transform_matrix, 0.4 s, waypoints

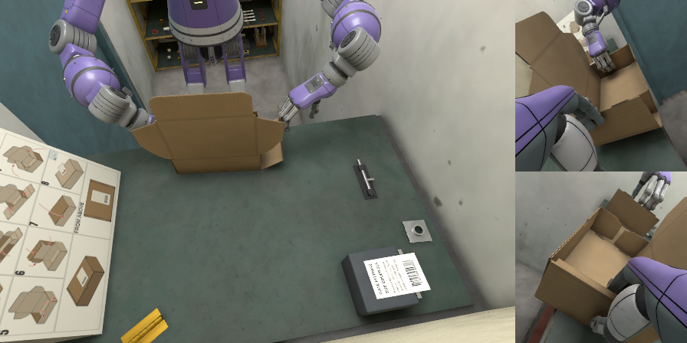R 462 -91 897, 0 2 -100, 9 100 2, 3, tips 16 40 122, 20 58 124, 5 59 124, -12 60 120. L 461 262 985, 2 -8 -100, -26 96 -8, 70, tips 15 -4 124, 22 -90 125, 4 -90 125, -12 -90 121. Base. Camera 979 122 1557, -53 2 -85, 8 100 -3
right matrix: -0.996 0.091 0.003 0.462 0.091 0.996 0.020 -0.091 -0.001 0.020 -1.000 0.897; gripper: 0.003; thumb: 0.016 0.040 0.122; index: 0.020 0.058 0.124; middle: 0.005 0.059 0.124; ring: -0.012 0.060 0.120
left matrix: -0.966 -0.258 0.023 0.461 -0.259 0.963 -0.077 0.262 -0.002 -0.080 -0.997 0.985; gripper: 0.070; thumb: 0.015 -0.004 0.124; index: 0.022 -0.090 0.125; middle: 0.004 -0.090 0.125; ring: -0.012 -0.090 0.121
base: 0.000 0.000 0.000

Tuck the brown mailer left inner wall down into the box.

right matrix: -0.995 0.095 0.003 0.462 0.095 0.995 0.020 -0.091 -0.001 0.020 -1.000 0.892; gripper: 0.000; thumb: 0.019 0.069 0.108; index: 0.020 0.042 0.117; middle: 0.005 0.045 0.116; ring: -0.012 0.056 0.119
left matrix: -0.986 -0.161 0.046 0.465 -0.167 0.944 -0.284 0.219 0.002 -0.287 -0.958 0.979; thumb: 0.015 -0.005 0.125; index: 0.021 -0.090 0.125
